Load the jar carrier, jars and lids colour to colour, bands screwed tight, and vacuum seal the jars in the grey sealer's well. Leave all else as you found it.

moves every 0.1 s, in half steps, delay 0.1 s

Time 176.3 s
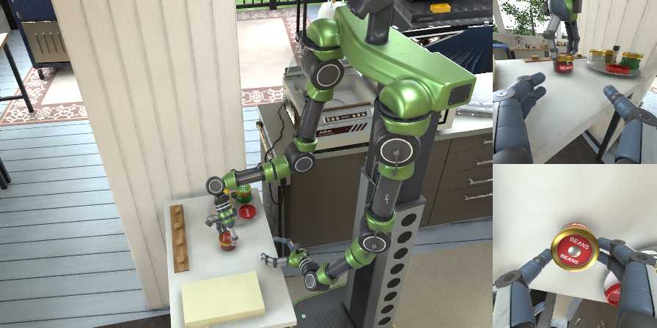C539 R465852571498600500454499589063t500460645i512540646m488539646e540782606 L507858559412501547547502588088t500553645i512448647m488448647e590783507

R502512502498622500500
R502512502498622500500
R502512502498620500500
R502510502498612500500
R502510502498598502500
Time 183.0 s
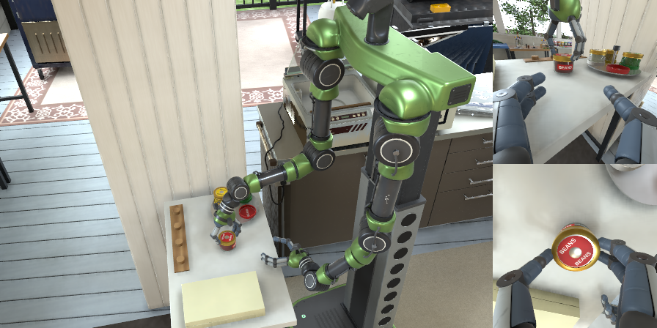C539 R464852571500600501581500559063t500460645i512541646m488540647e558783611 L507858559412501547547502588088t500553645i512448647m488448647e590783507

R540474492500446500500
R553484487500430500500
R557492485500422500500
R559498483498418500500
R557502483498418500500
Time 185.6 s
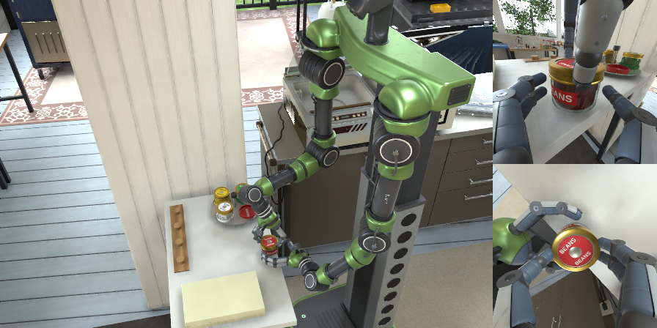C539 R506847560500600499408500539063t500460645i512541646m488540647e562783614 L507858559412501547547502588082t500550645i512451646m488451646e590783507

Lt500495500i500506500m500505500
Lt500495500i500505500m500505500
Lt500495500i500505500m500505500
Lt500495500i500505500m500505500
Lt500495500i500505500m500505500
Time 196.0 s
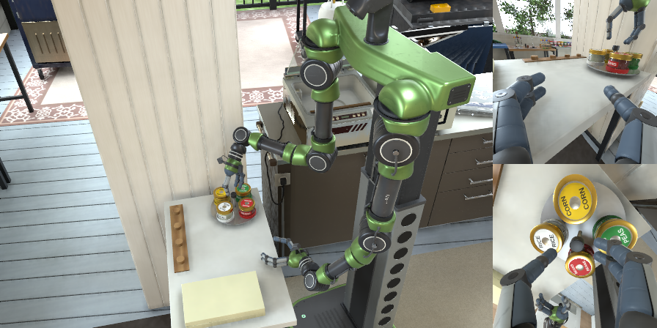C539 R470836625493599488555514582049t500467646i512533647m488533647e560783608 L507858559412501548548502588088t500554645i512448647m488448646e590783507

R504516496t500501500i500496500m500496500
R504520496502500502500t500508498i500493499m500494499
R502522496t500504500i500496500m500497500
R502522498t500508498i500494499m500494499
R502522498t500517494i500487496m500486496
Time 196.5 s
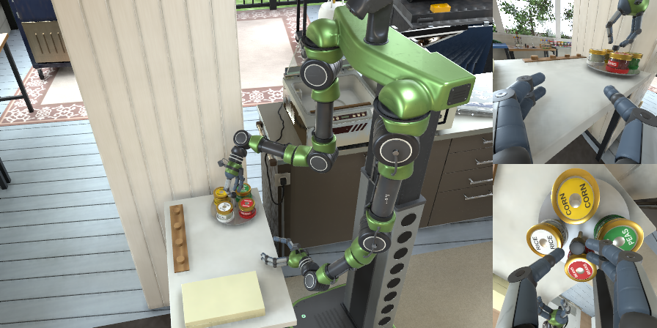C539 R470840624492599488555514582029t500477645i512523646m488524646e561783607 L507858559412501548548502588088t500554645i512448647m488448646e590783507

R502522500t500502500i500498500m500498500
R502520500t500507498i500493498m500494498
R502520500t500493503i500502502m500504502
R502516500t500494502
R502512498t500493503i500503502m500505503
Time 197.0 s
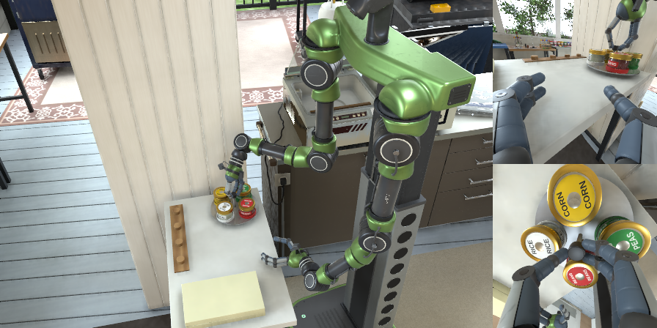C539 R470844624492599489555514582019t500482644i512519646m488518645e561783608 L507858559412501548548502588088t500554645i512448647m488448646e590783507

R502508498t500497501m500502501
R502506500t500501500i500500499m500499500
Ri500499499m500499499
hold
R502502500
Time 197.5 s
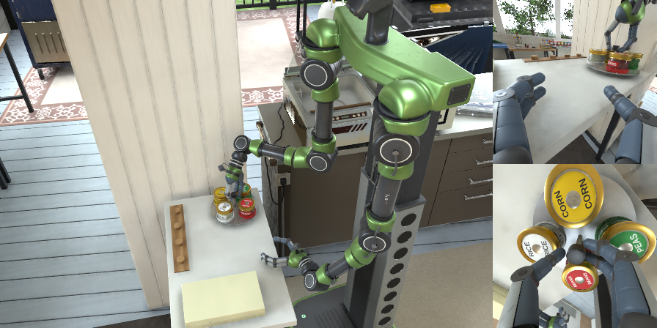C539 R470846624492599489555514582025t500478646i512521647m488521647e561783608 L507858559412501548548502588088t500554645i512448647m488448646e590783507

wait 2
R502506498t500506500i500495500m500495500 Lt500506500i500494500m500494500
R502512498
R500516496t500506500i500495500
R500516498t500506500i500495500m500495500
R500514498t500506499i500495500m500495500
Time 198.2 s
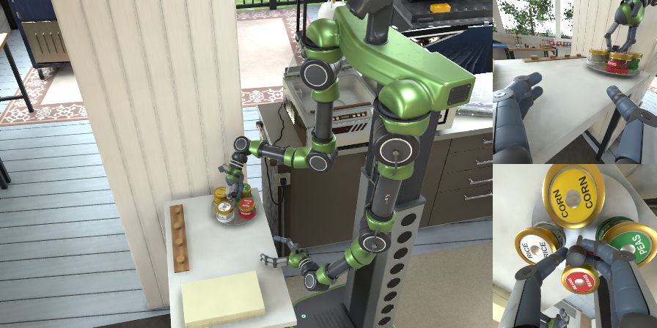C539 R470847624492599489555514582016t500484646i512516647m488517646e561783608 L507858559412501548548502588099t500559645i512443647m488443647e590783507

R502512498t500506500i500495500m500495500
R502510498t500506500i500495500m500495500 L502494500
Rt500505500i500498500m500495500 L502482500
Rt500505500i500501500m500495500 L502460500
Rt500501500i500501500m500495500 L504438496
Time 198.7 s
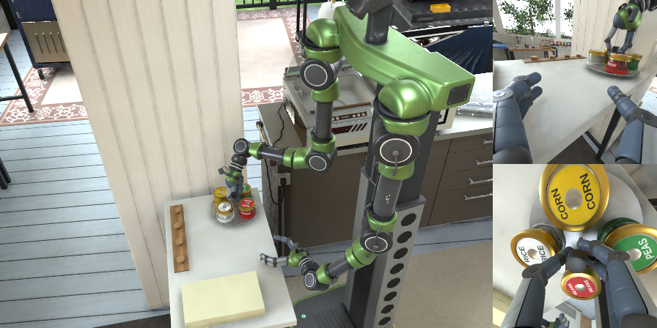C539 R469850624492599489555514582002t500492646i512511647m488510647e560783608 L507856559412501548548502588100t500559645i512443647m488442647e592783506

R502496498t500505498i500495499m500497499 L507410488500498500500
R502488500t500515492i500487495m500490495 L509392477500496502500
R502472500t500521487i500482492m500486492 L512382463502492502500
R502456498t500522486i500482491m500486492 L515378453502490502500
R501434490t500521486i500485493m500483491 L517378445502488502500
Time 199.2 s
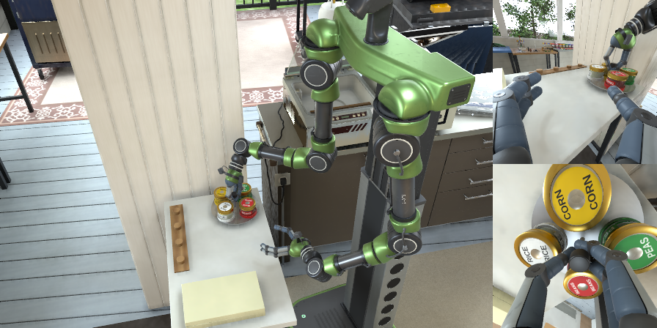C539 R469848624493599489555513582000t500497644i512506645m488505645e561783608 L508837556411502546546502589100t500559645i512443647m488442647e614781502

R503422476500502500500t500522485i500484492m500482490 L519378443502488502500
R505410450500504500500i500485493 L519378443502488504500
R508412423500506500500 L519380443502488504500
R508416405500506502500 L519380443502488502500
R510422397500506500500 L519382443502488502500
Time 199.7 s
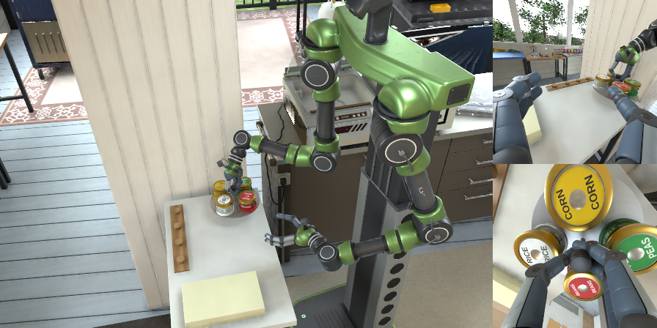C539 R470833616492599489557514581000t500498643i512505644m488504644e565783607 L511809543407501538538501593100t500559645i512443647m488442647e635773506

R514420395498506500500 L517384443502488502500
R518416399498508500500 L517388445502488502500
R526414404498510500500 L515402453502490502500
R529410410500510500500 L514420461500492502500
R535408418500510500500 L510444473500494502500
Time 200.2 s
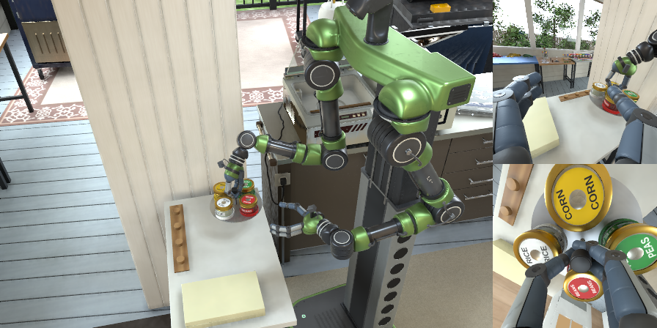C539 R473816593491599489561514578000t500498643i512505644m488503644e573782609 L514784531404501529529500596100t500559645i512443647m488442647e644766521

R538408424498510500500 L507464482
R536414434498510500500 L505482490
R533424444498510500500
R527436456500508500500
R524448467500506500500
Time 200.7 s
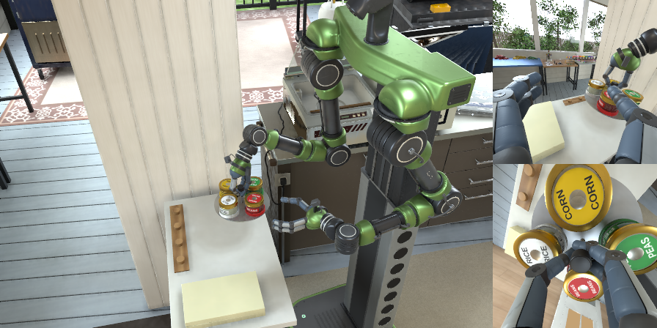C539 R480797577490599490567514573000t500498643i512505644m488503644e573782615 L516775527404500527527500596100t500559645i512443647m488442647e644765527

R517462477500504500500
R513476485
R508486492500502498500
hold
hold
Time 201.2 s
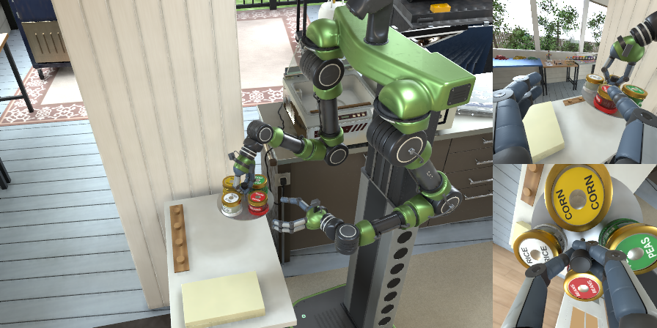C539 R483790572490599490570514570000t500498643i512505644m488503644e571782616 L516775527404500527527500596100t500559645i512443647m488442647e644765527

hold
hold
hold
L504500500
hold
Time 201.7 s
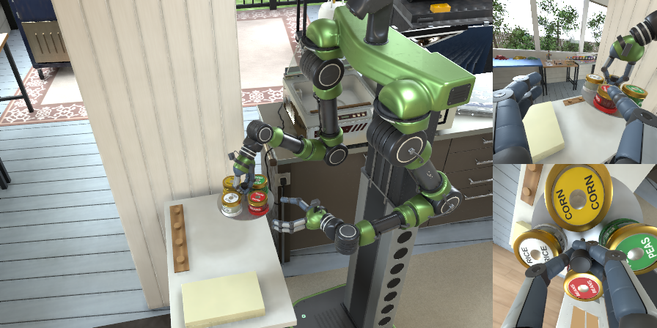C539 R483790571491599490570514570000t500498643i512505644m488503644e571782616 L516775527404500527527500596100t500559645i512443647m488442647e644765527

Rt500521486i500486494m500482490
L502500500
hold
hold
hold
B500500498
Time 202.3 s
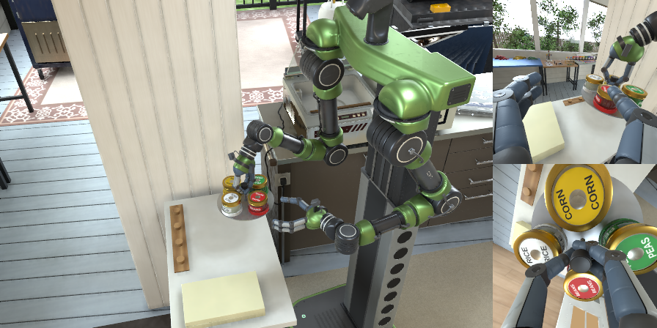C539 R483790571491599490570514570000t500498643i512505644m488503644e571782616 L516775527404500527527500596100t500559645i512443647m488442647e644765527

B500499494
B499498487
B498497479
B498496472
B498495465
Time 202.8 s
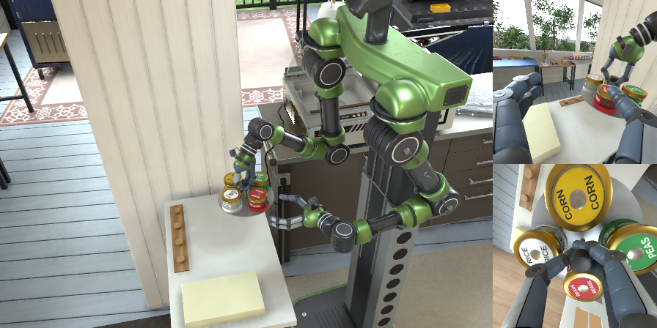C539 R484790578490599490573514567000t500498643i512505644m488503644e573782617 L514775531405500532532500595100t500559645i512443647m488442647e642765526

B497494459
B496493453
B496493447
R504494502 B496492442
B495491437
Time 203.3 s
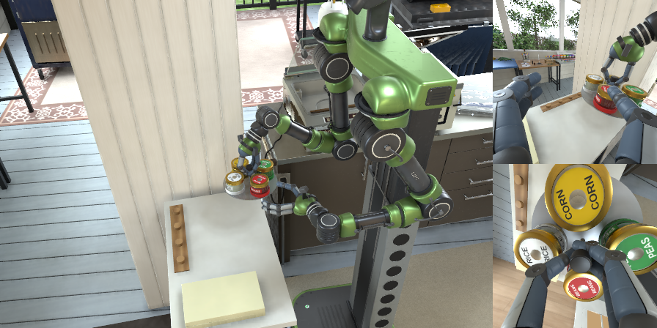C539 R489790601489599492584514553000t500498643i512505644m488503644e582782624 L510775550412500548548500588100t500559645i512443647m488442647e636765522

B495491432
B495491428
B494490425
B494489423
B494489420
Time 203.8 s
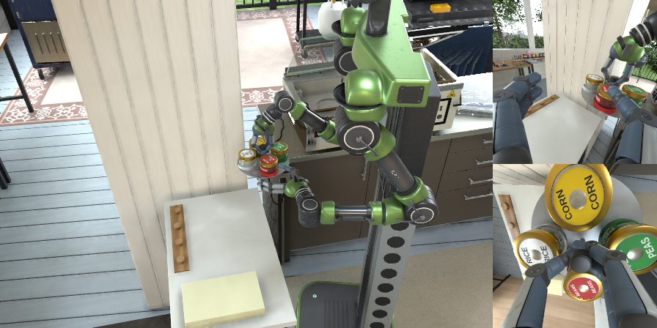C539 R503790633487599495595514528000t500498643i512505644m488503644e599782630 L510775579428500570570500572100t500559645i512443647m488442647e625765518

B494489418
B493489417
B493488417
B494488417
B494489418
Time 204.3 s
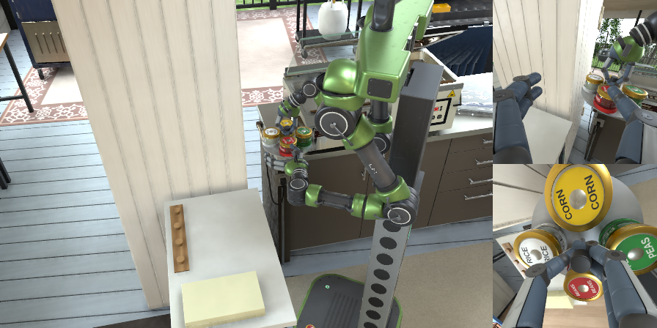C539 R531790665486599500599514497000t500498643i512505644m488503644e621782632 L521775611454500589589500546100t500559645i512443647m488442647e611765517

B494489420
Rm500481489 B494489422
B494490424
B494491427
B495491431
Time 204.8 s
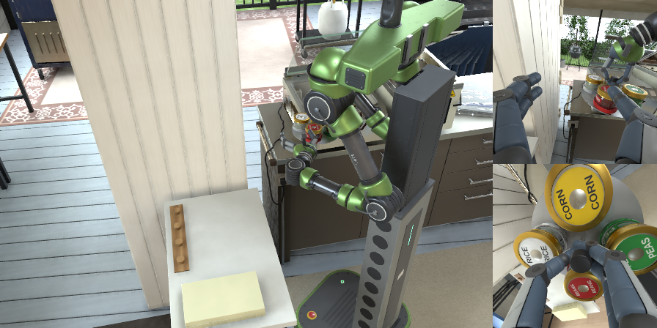C539 R566790685487599504594514468000t500498643i512505644m488503643e642782627 L539775637482500598598500518100t500559645i512443647m488442647e597765521

B495491436
B495491441
B496492446
B497493451
B497494457
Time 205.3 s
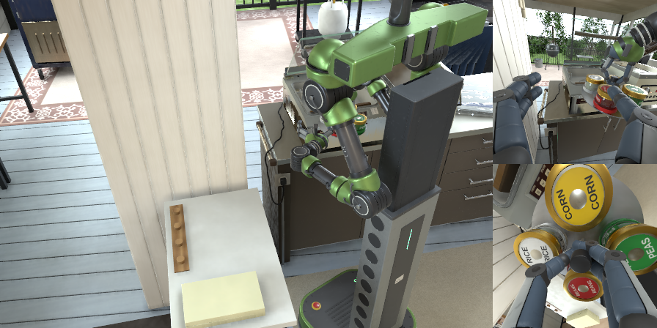C539 R595790693488599507584514447000t500498643i512505644m488503643e656782618 L559775652505500600600500495100t500559645i512443647m488442647e588765526

B497495464
L500502496 B498496471
B499497477
B499498484
B499499491
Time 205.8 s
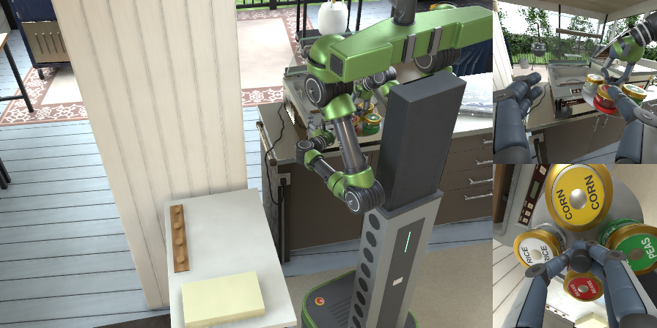C539 R611790695489599508577514437000t500498643i512505644m488503643e663782613 L570775658517500599599500483100t500559645i512443647m488442647e583765530

hold
hold
hold
hold
hold
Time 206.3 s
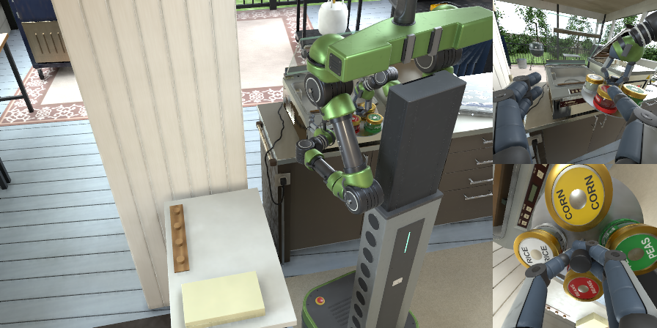C539 R612790695489599508576514437000t500498643i512505644m488503643e664782612 L571775658518500598598500482100t500559645i512443647m488442647e583765531

hold
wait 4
R500494504
R499494514500504500500
R494494532502506498500
R491496551502510498500
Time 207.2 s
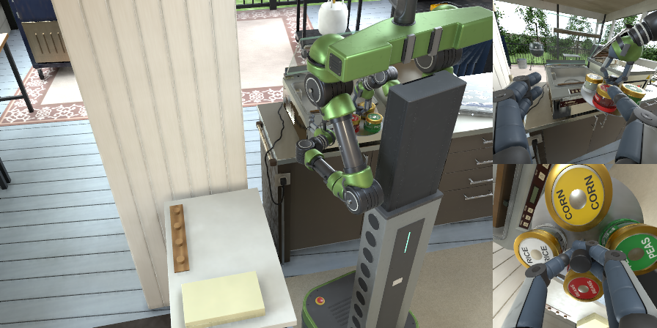C539 R612790697489599509575514436000t500498643i512505644m488503643e663782614 L571775658518500598598500482100t500559645i512443647m488442647e583765531

R488496573502512498500
R485494591504516498500
R482494609506520498500
R481494619506522496500
R479494625506522496500
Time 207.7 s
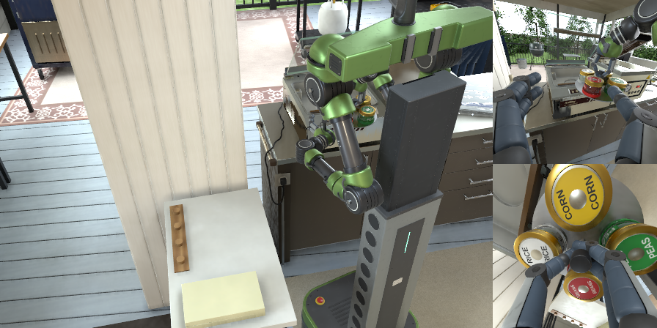C539 R609791716492599512568515428000t500498643i512505644m488503643e657783627 L571775658518500598598500482100t500559645i512443647m488442647e583765531

R479494627506522496500
R477494628506520498500
R479492627504518498500
R479492627504512498500
R479494627504508498500
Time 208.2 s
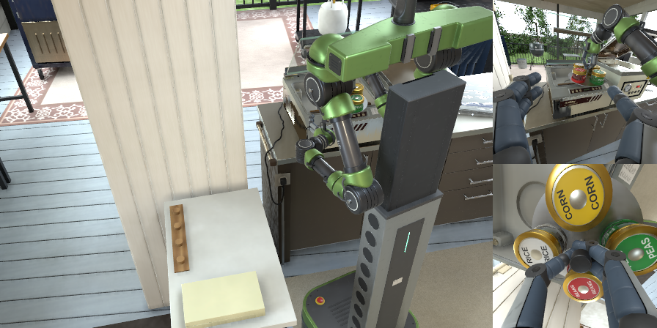C539 R604791745496599516556515419000t500498643i512505644m488503643e647780649 L571775659518500598598500482100t500559645i512443647m488442647e583765530

R479498621
R481502615
R482508605
R486514595
R487522583
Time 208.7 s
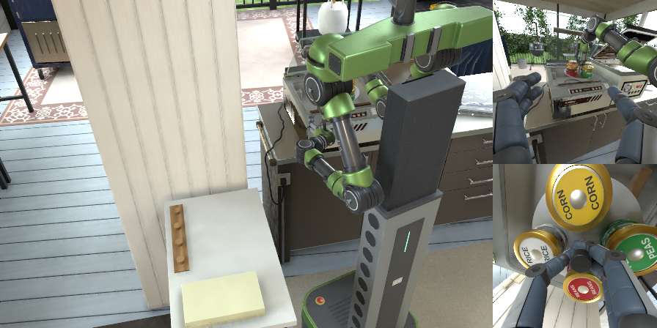C539 R600794773498599516554515417000t500498643i512505644m488503643e640771670 L571775659518500598598500482100t500559645i512443647m488442647e583765530

R488528571500500500500
R491538551498500500500
R494548532494500500500
R497558516492500498500
R498560506492500498500
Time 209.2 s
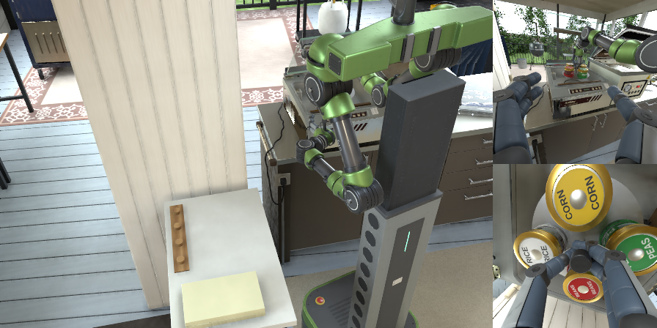C539 R597804786498599514554513417000t500498643i512505644m488503643e637762682 L571775659518500598598500482100t500559645i512443647m488442647e583765530

R500560498
R500558492
R499550490
R500540492
R500530494
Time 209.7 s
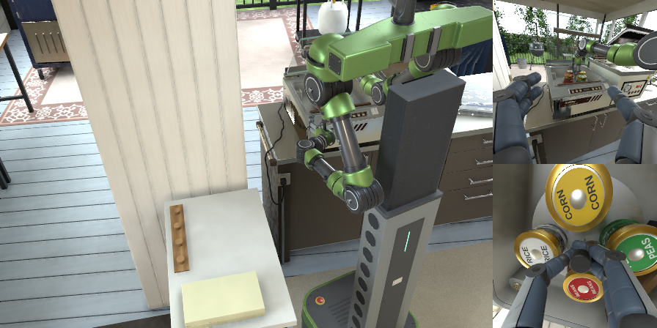C539 R597818786498599511554510417000t500498643i512505644m488503643e637761684 L571775659518500598598500482100t500559645i512443647m488442647e583765530

R502524496
R500516496
R502512496
R504510496
hold
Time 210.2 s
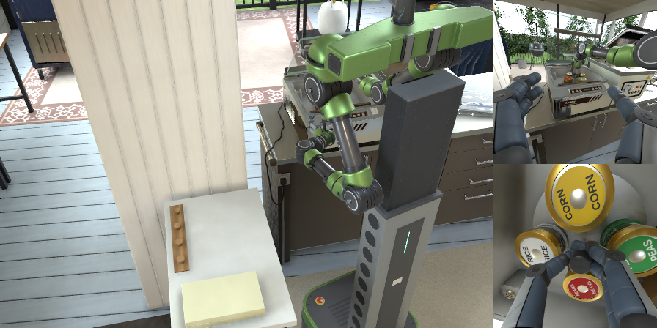C539 R597823787498599512554511417000t500498643i512504644m488503643e636760684 L570775658518500598598500482100t500559645i512443647m488442647e583765530

hold
Rt500520488
hold
R502494498500500500500
Rt500521486
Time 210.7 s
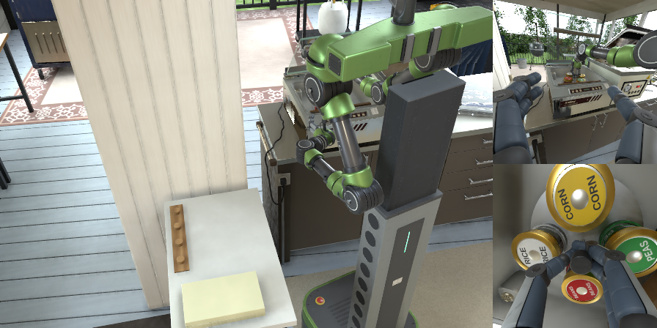C539 R597824786498599511554510417000t500499643i512504644m488503643e637760684 L570775658518500598598500482100t500559645i512443647m488442647e583765530

hold
Rm500482490
hold
R500498496t500515491i500491496m500488494
R502504494t500504498i500498499m500497499
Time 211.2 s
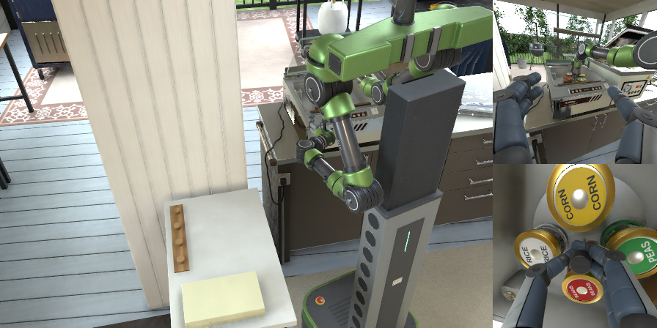C539 R597823787498599512554511417000t500499643i512504644m488503643e637761684 L571775659518500598598500482100t500559645i512443647m488442647e583765530

R504506494498500500500t500498500i500501500m500501500
R504504494t500496500i500502500m500503500
Rt500496500i500504500m500504500
Rt500492501i500507501m500508501
Rt500483502i500518502m500520503
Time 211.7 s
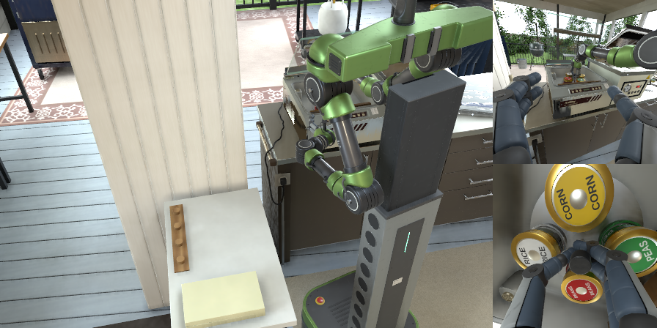C539 R597824786498599511554511417000t500495643i512507644m488505643e637760684 L571775658518500598598500482100t500559645i512443647m488442647e583765530

Rt500483502i500521502m500524503
Rt500486501i500521501m500524502
Rt500487502i500509500m500518501
Rt500488503i500505501
Rt500488503m500512502
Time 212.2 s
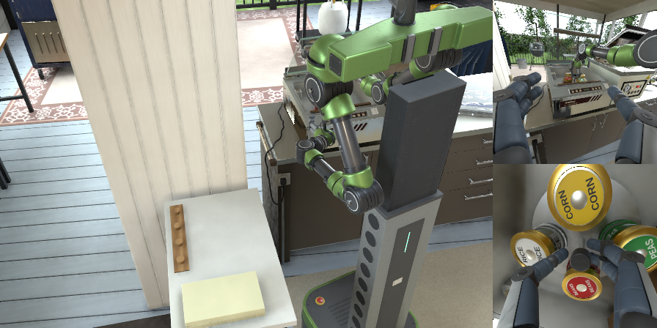C539 R597823787498599512554511417027t500481643i512526646m488525645e637760685 L571775658518500598598500482100t500559645i512443647m488442647e583765530

R502514496t500487503i500501501
R504512494t500487503i500499500
R504508494t500487503i500497500m500509502
R504504494498498498500t500488503i500496500
R504500494t500490502i500496500m500507502
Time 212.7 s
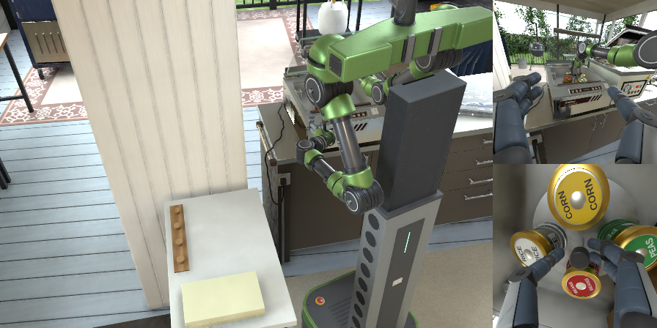C539 R597822786498599512554511417035t500475646i512526647m488528647e637760684 L571775658518500598598500482100t500559645i512443647m488442647e583765531

R504494494m500505501
R504488494t500494501m500503501
R502474496500498500500t500498500m500501500
R502454496504496500500t500501500m500499500
R503426490506492500500t500503499m500496499
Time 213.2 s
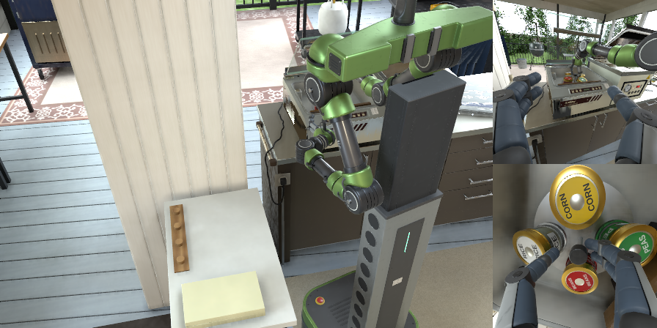C539 R598818786498599511555510417042t500468647i512523647m488532648e637761683 L571775659518500598598500482100t500559645i512443647m488442647e583765530

R513412477508488500500t500505499m500492499
R533426448508488500500t500507499m500492499
R553458417508488500500
R566484396506490500500m500497499
R572498390506490498500
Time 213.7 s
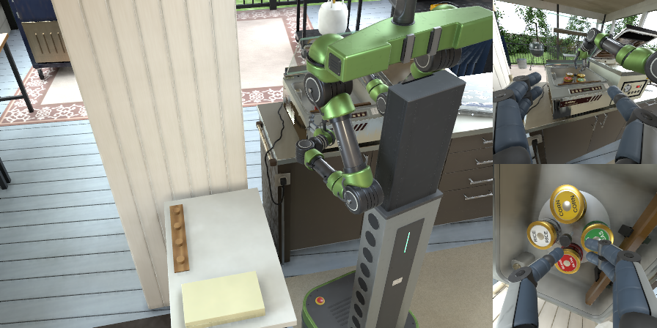C539 R604804776497598517562515423032t500475646i512523647m488524647e641768674 L570775658518500598598500482100t500559645i512443647m488442647e583765530

R574504389504492498500
R574508389504492498500
R572508390504492500500
R572508390504490500500
R570506390506490500500
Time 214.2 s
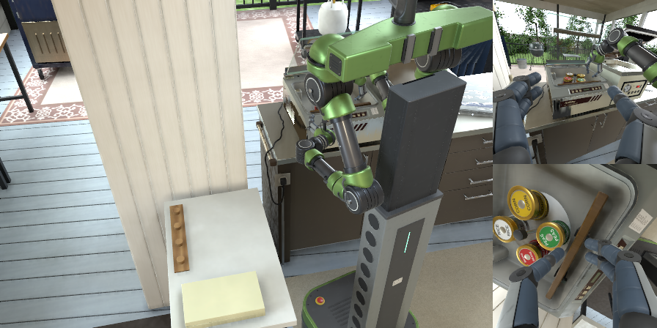C539 R620804752496598522567518428030t500475646i512523647m488523646e651780650 L571775658518500598598500482100t500559645i512443647m488442647e583765530

R568510394504492498500
R557524407504494498500
R544540425
R527554448502498500500
R514558467500498500500
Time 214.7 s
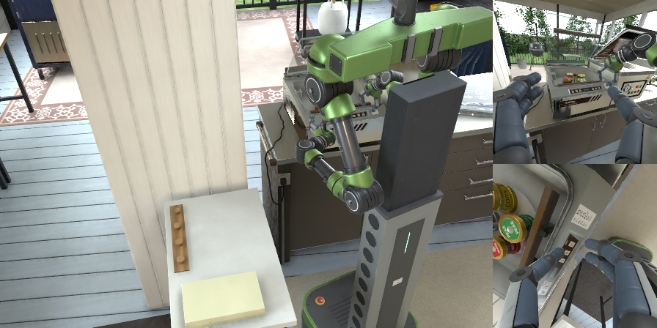C539 R633808731496597525571520432030t500475646i512523647m488523646e657783625 L571775658518500598598500482100t500559645i512443647m488442647e583765531

R505552480
R503540488
R502526494
R502516496
hold
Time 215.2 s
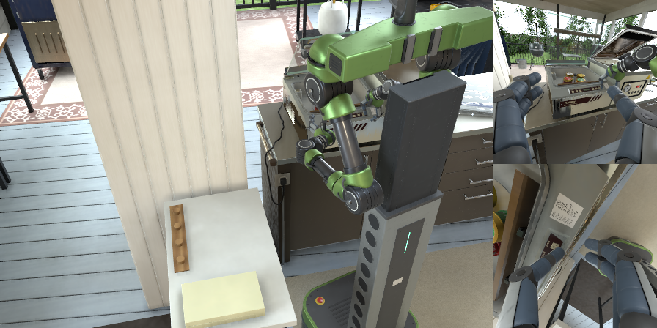C539 R634817728496597525571520433030t500475646i512523647m488523646e658783618 L571775658518500598598500482100t500559645i512443647m488442647e583765531

hold
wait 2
R498504502
R496506504
R494508506
R496508504
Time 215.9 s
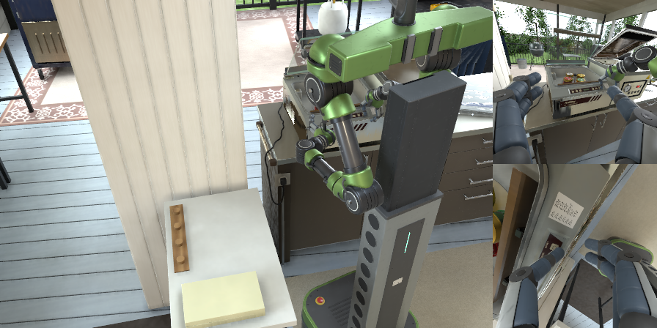C539 R634818728496597525571520433030t500475646i512523647m488523646e658783618 L571775658518500598598500482100t500559645i512443647m488442647e583765531

R496508504
R496508504
R494510506
hold
R500502500t500498500
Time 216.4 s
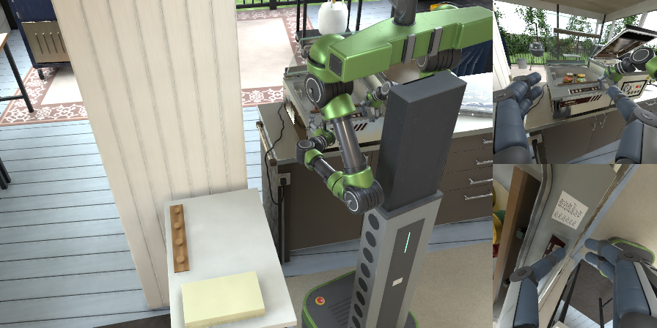C539 R633819729496597525571521433028t500478645i512523647m488523646e658783619 L571775658518500598598500482100t500559645i512443647m488442647e583765531

R500502498
Rt500497500
hold
Rt500497501
hold
R500500500t500497501
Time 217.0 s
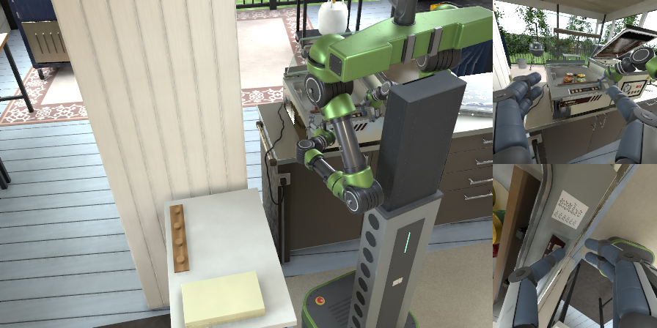C539 R633819729496597525571520433029t500477645i512523647m488523646e658783619 L571775658518500598598500482100t500559645i512443647m488442647e583765531

R500488494
R501476488
R501478486t500500501
Rt500501500
Rt500502500
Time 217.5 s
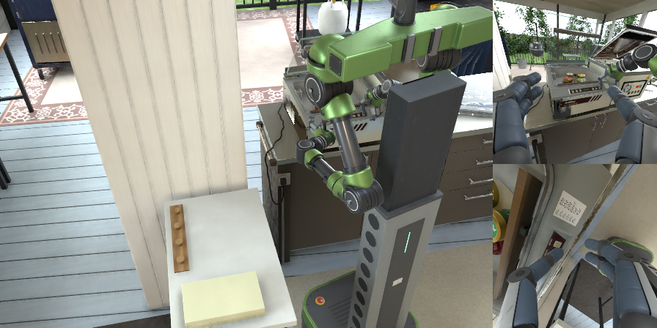C539 R633816728496597525571520433032t500474646i512523647m488523646e658783618 L571775658518500598598500482100t500559645i512443647m488442647e583765531

hold
hold
R496486504t500497500i500503500m500503500
R492464508t500489500i500512500m500512500
R487430517502500500500t500481500i500520500m500520500
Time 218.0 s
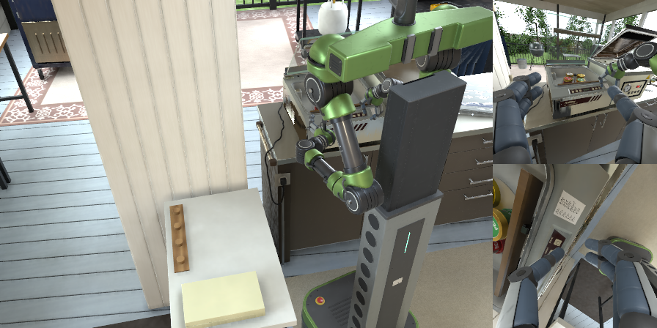C539 R633814728496597525571520433033t500474646i512524647m488524646e658783618 L571775658518500598598500482100t500559645i512443647m488442647e583765531

R481402521504500500500
R478382527
R476374527504500502500
R476372529504500502500
R476372529504500502500t500499500
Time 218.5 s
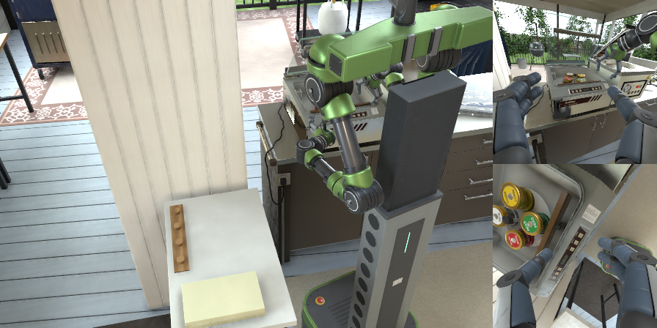C539 R629790733495596527571522434069t500457646i512543647m488543646e657783630 L571775658518500598598500482100t500559645i512443647m488442647e583765531

R476372529
R476372527504500500500
R476370527
R476370527504500502500
R476370527504500502500
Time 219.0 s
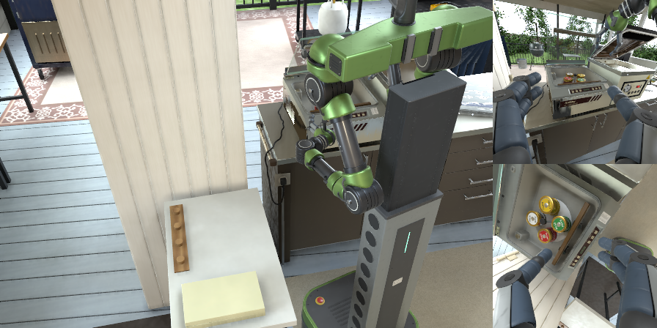C539 R623761740495595530571524434069t500456646i512543647m488543646e651779653 L571775658518500598598500482100t500559645i512443647m488442647e583765531

R476372527
R476372529504500500500
R474376538
R473390556504500502500
R473410578
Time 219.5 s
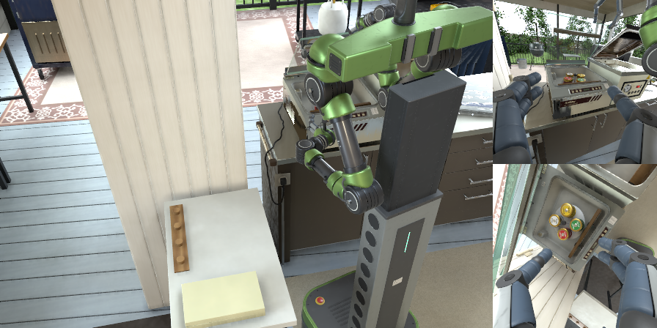C539 R617733748495594533571526435069t500456646i512543647m488543646e643765680 L571775658518500598598500482100t500559645i512443647m488442647e583765530

R474450600
R478488609502500500500
R486530595
R490558567
R498568526
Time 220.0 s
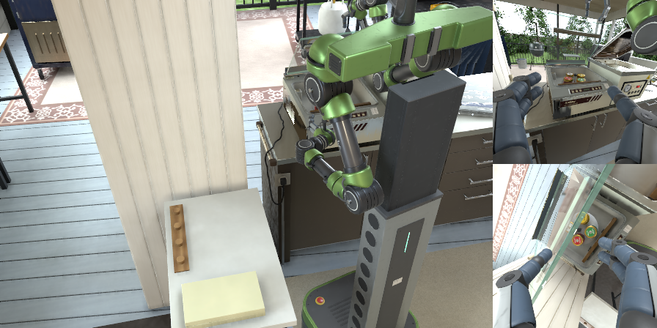C539 R612727770495594533571527435069t500456646i512543647m488543646e639752694 L570775658518500598598500482100t500559645i512443647m488442647e583765530

R503568490
R508562459
R509562441
R510578425t500502500
R511592417
